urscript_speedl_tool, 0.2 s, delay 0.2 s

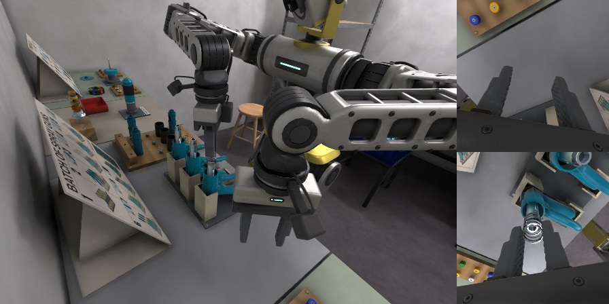R -16 292 447, 5 100 -1, 14 0 99, 22. L 81 313 231, 0 100 0, -100 0 6, 48. Base. Camera 497, 5 56 83, 100 -8 0

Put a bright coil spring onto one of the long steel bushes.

speedl(in_tool([-0.003, 0.004, 0.052, -0.01, 0.12, 0.00]), a=5) # right
rq_move(227) # right
speedl(in_tool([0.000, 0.000, 0.000, 0.00, 0.00, 0.00]), a=5) # left
rq_move(144) # left
set_base([0.000, 0.000, 0.00])
